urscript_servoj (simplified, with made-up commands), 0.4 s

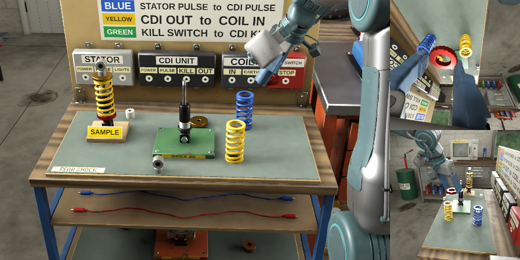R joints 10 11 101 25 59 -68, 567 -4 248, 26 32 -91, -73 69 3, 54. Torso joints 56. Base. Camera -477 437 777, 83 -21 -52, -25 -97 0
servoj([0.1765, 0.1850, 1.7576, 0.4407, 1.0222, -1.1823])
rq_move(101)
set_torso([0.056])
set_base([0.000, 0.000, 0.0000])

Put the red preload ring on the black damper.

servoj([0.0585, 0.3594, 1.4561, 0.4461, 1.3191, -1.5167])
rq_move(129)
